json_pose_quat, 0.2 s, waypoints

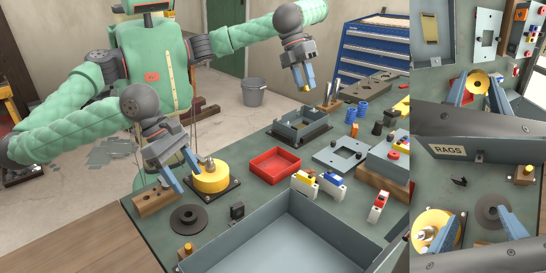R 897 -146 106, 44 29 -85, 55 -84 0, 66. L 774 299 200, 51 5 -86, 86 4 51, 35. Base. Camera 1376 -283 539, -78 31 -54, 40 91 -6
{"right": {"position": [0.897, -0.146, 0.106], "rotation": [0.081, -0.921, -0.275, -0.264], "gripper": 0.066}, "left": {"position": [0.774, 0.299, 0.200], "rotation": [0.176, 0.662, 0.700, 0.200], "gripper": 0.035}, "base": [0.000, 0.000, 0.000]}

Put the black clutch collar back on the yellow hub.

{"right": {"position": [0.920, -0.159, 0.088], "rotation": [0.081, -0.916, -0.286, -0.268]}, "left": {"position": [0.774, 0.299, 0.201], "gripper": 0.025}, "base": [0.000, 0.000, -0.001]}
